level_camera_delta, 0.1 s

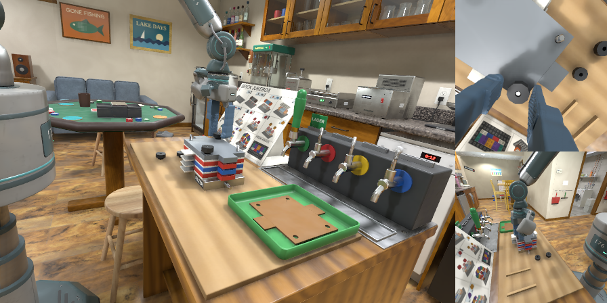R -25 176 737, 1 100 0, -75 0 66, 41. Camera 295, 3 30 95, 99 -10 0

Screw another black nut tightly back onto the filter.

R495500492499440500500
